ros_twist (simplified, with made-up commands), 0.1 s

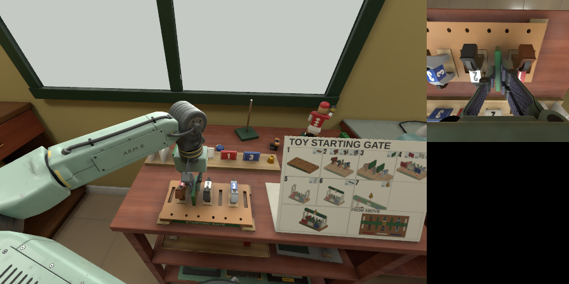R 578 92 80, 1 0 -100, -1 100 0, 9. Base. Camera 241 6 529, 78 6 -62, 8 -100 0

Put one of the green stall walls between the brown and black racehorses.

twist: {linear: {x: -0.001, y: 0.001, z: -0.027}, angular: {x: 0.00, y: 0.00, z: 0.00}}
gripper: {position: 0.000}
cmd_vel: {linear: {x: 0.000, y: 0.000}, angular: {z: 0.00}}
